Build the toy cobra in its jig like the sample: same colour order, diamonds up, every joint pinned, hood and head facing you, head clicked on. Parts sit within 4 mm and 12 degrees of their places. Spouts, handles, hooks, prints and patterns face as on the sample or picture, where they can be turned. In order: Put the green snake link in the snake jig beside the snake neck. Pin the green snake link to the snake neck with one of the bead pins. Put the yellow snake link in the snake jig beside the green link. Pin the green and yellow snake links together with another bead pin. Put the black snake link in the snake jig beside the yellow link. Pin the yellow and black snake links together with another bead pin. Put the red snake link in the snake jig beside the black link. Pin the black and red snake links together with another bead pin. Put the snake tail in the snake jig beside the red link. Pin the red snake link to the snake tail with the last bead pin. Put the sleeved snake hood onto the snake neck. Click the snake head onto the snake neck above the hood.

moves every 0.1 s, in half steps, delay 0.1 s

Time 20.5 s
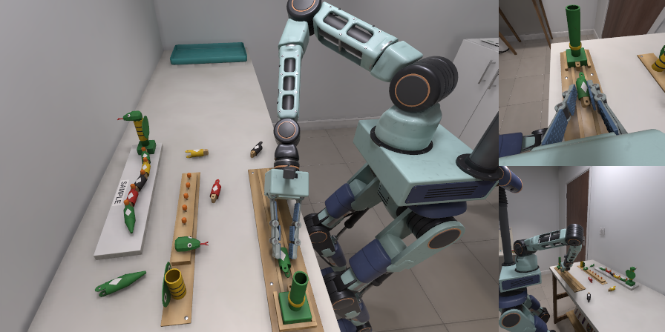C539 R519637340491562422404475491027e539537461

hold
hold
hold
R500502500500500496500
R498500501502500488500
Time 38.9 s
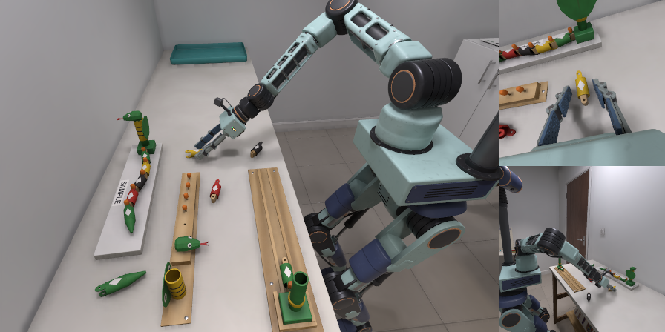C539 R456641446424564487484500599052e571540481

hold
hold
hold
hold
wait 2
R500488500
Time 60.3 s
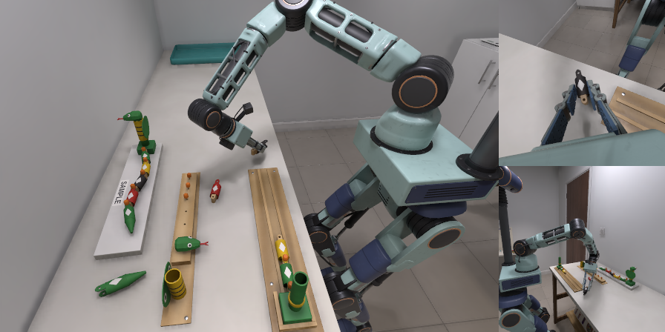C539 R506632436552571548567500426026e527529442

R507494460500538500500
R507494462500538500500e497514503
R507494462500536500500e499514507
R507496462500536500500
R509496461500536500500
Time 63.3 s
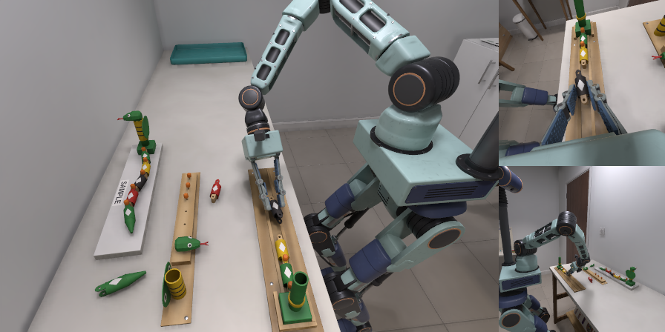C539 R515633372516571431402500478026e551521463

R501510482498518501500
R502510488498512501500
R502510495500506500500
R501508497
hold
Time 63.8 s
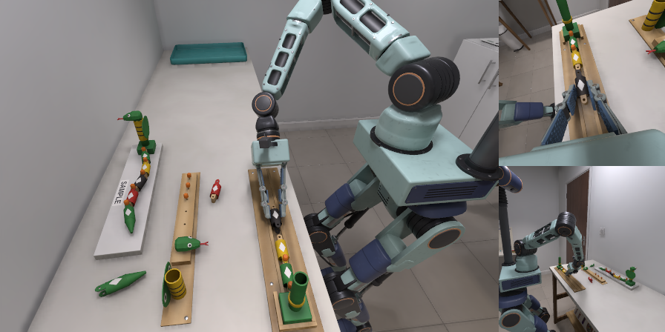C539 R515635369507570429400500491026e551523464

R500502500500500500500
hold
hold
hold
R500508500501500497500
R501514497
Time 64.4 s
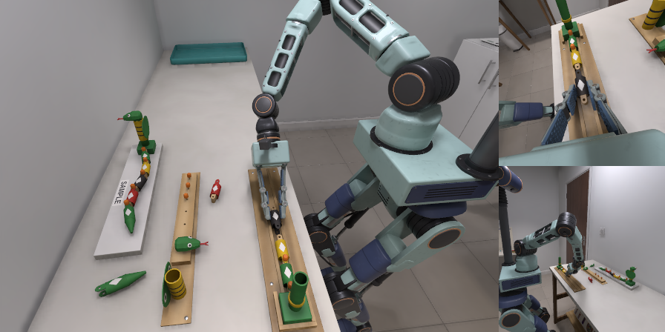C539 R515636369507570429400500491026e551523464

R500510491
R501502487
R502500480
R502500475
R504500479500502500500
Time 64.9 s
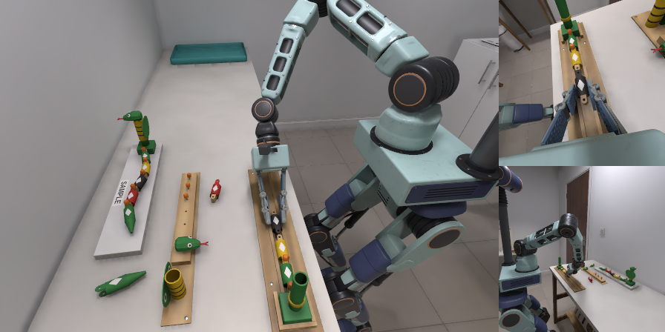C539 R516638365508571430400501491027e547524461

R503500488
R502500495
R499500498
R499500498
hold
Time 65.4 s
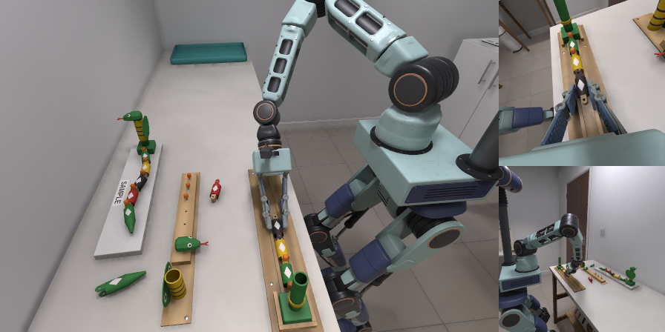C539 R516638362507571430400501492026e546524461

hold
R500500500500500500516
hold
hold
hold
hold
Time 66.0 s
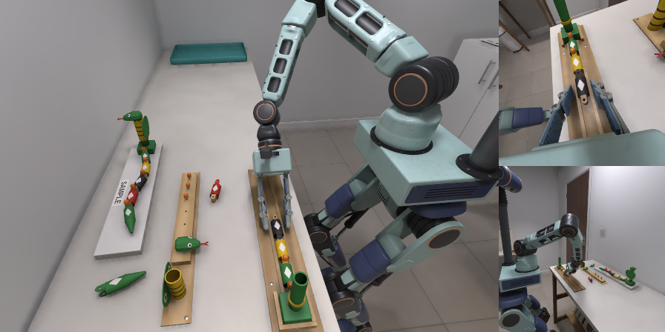C539 R516638362507571430400501492043e546524461

hold
R500486500
R496470502
R482458508e520476500
R463456514500498500488
R439462525497498499500
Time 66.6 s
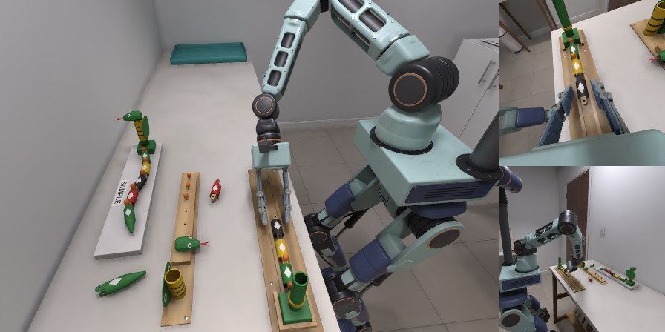C539 R514632363507571430400501492043e549520460

R421470530496500500500
R410476535496500500500
R408482534496500500500
R410490533496500500500e474536500
R410494535496500502500e471540499
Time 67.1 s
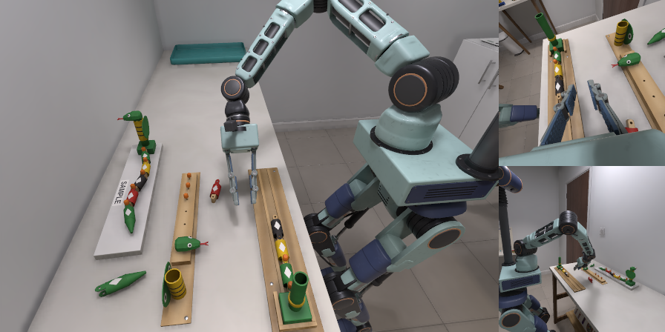C539 R493624372508569428400501491031e546522459

R407496536496502502500e466542493
R406500534496502502500e462546488
R408508534496500502500
R412516534496500502500
R423524529
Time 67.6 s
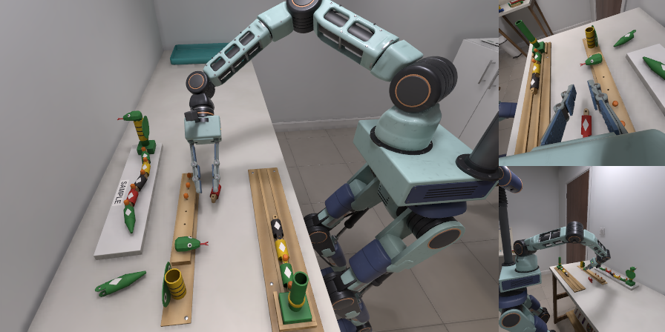C539 R466624383508566425401501490031e533538455

R436530523498502501500
R456534515
R476536510
R491528504
R498518501
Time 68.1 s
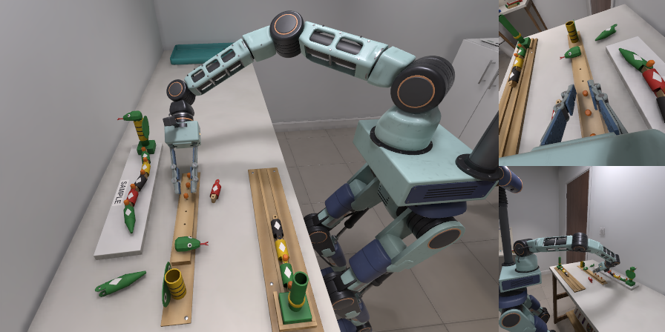C539 R453633388508564424400501490031e526549450

R500510500
R500504500
R500502500
hold
hold
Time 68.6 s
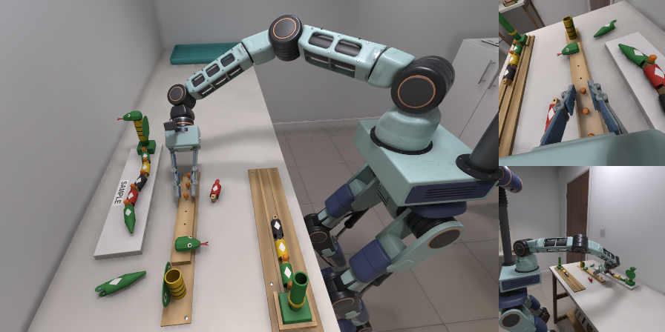C539 R453635388507565424400500491031e526550450

R500500500500500500479
hold
hold
hold
hold
hold
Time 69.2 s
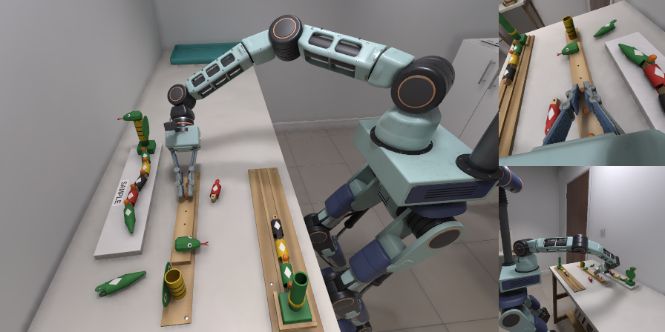C539 R453635388507565424400500491012e526550450

R500500500500500500497
R500500500500500500497
R500500500500500500497
R500500500500500500497
R500500500500500500497
R500500500500500500497
R500500500500500500497
R500500500500500500497
R500500500500500500497
R500500500500500500497
R500498500500500500497
R500492500500500500497
R500484500500500500497
R500474500500500500497e508490508
R502466499500500500497e508484508
R518460492500500500505
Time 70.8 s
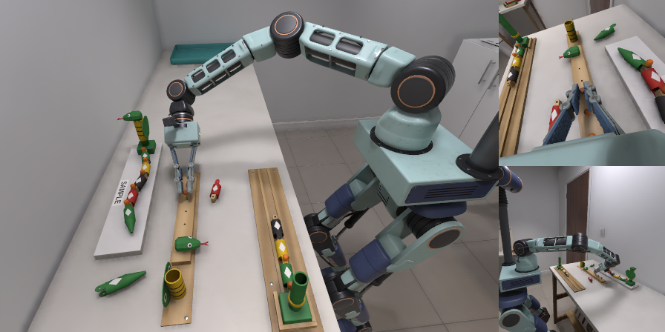C539 R454629388507565424400500491012e528547451

R539456479
R560460467
R576470458
R585480454
R588486453500498500500e541454519
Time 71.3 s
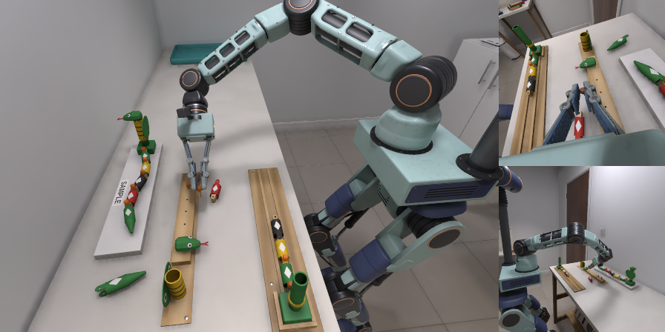C539 R468621379507565424400500491012e535534456

R588490453e539460516
R587494455e535462511
R588498453502500499500e532466508
R588500453
R587504454
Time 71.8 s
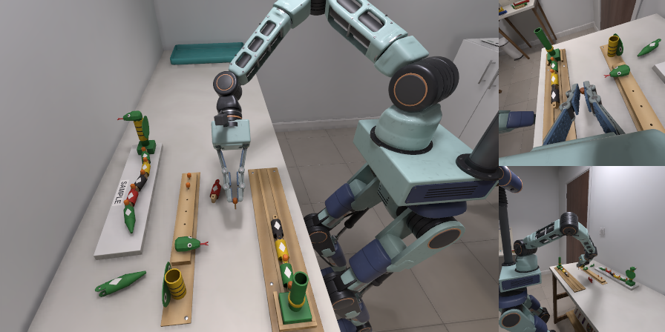C539 R492619366506566425400499491012e546522459

R587508454
R576510460500498500500
R568514466
R552516473500500500500
R535518480
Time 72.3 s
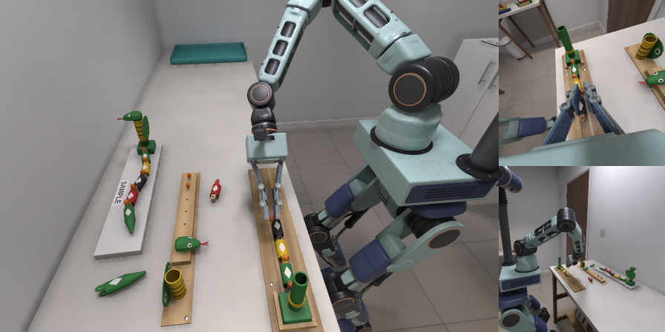C539 R513621355506566425400499491012e549517459

R521518489
R511514495
R504508498
R500504500
hold
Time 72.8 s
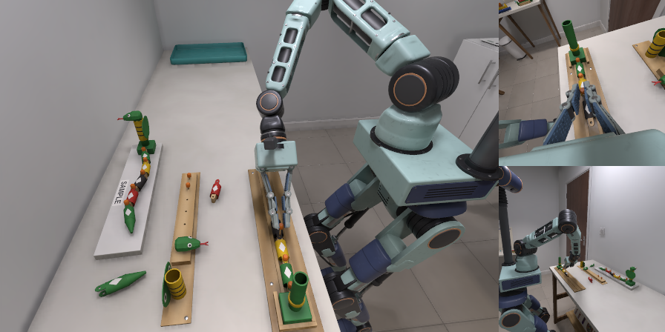C539 R517625352506566425400499491012e548519459

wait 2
R499502498
R499506498
R500510500
R501510502
R500512500
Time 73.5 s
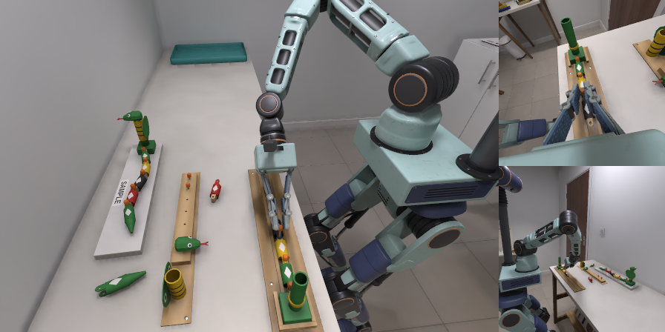C539 R517627352506566425400499491012e547521459

R500512500
R500508500
hold
hold
R500508500
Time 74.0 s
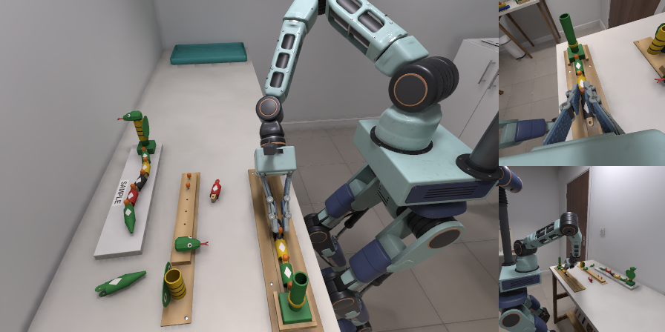C539 R517629352506566425400499491012e546522459

R500516500
R500518500
R500516500
R500510500
R500506500502500499516
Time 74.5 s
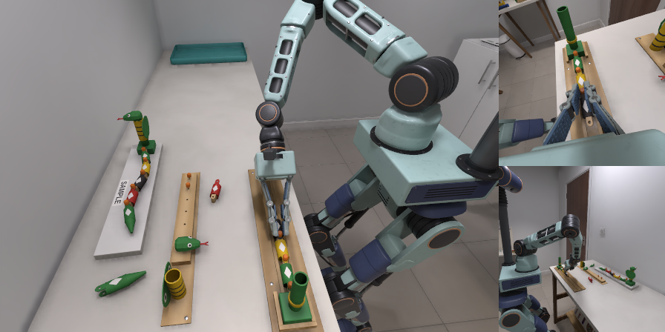C539 R517633352506566425400499491012e544525460

hold
hold
hold
hold
hold
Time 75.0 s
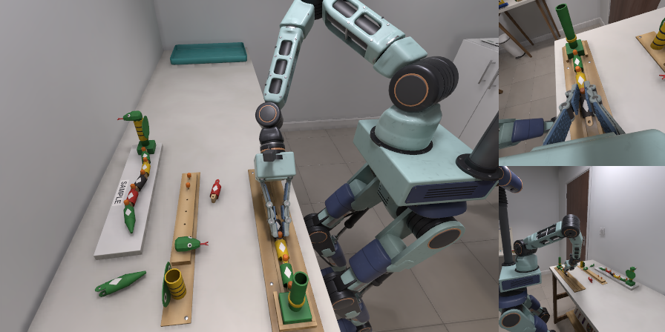C539 R517633352507567426400500491023e543525459

hold
hold
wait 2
R500486500
R500474500501498502500
R495472504505490502500e507468486
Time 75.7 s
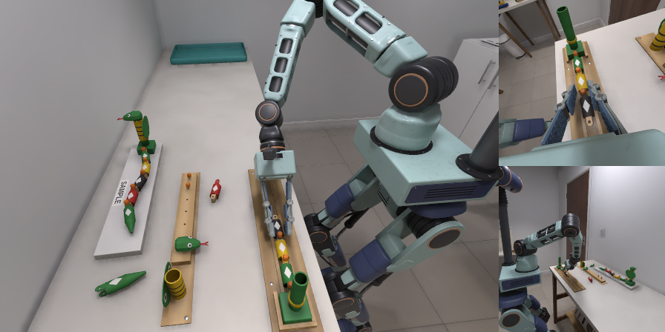C539 R517630352507567426400499490028e545522458

R491476508512482502524
R486482513517474504500
R484486513519466505500
R481490517522462506500
R479494518521460508500
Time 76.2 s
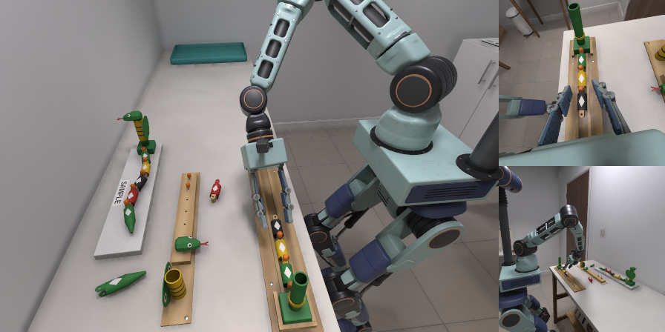C539 R514625355520577439405499468052e542512448

R481496517519462509500
R480494520517462510500e481488456
R478496520516460511500e482494464
R478496519514458511500e482498464
R479498518511458510500
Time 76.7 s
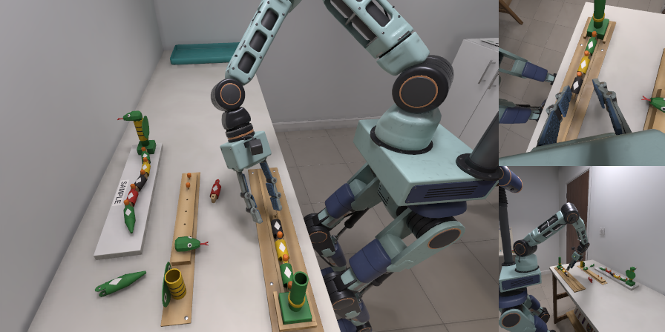C539 R508624361532588465427499432052e536507432

R479498518509458511500
R478498519507458512500
R476498519507458510500
R476500521506458508500
R478500519503458507500
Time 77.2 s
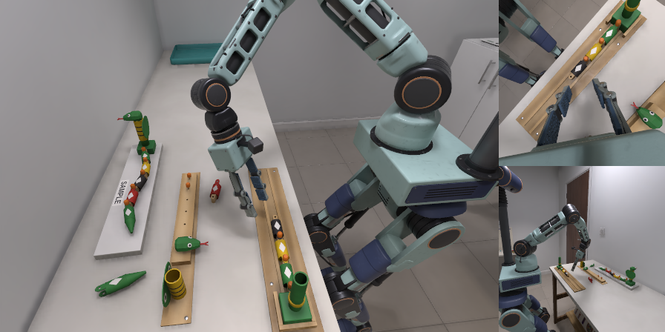C539 R502623366533593483456499410052e533508427

R478498519502456506500e484516494
R476500519502456504500
R476502519501456502500
R478500519501458502500
R478500520500458500500
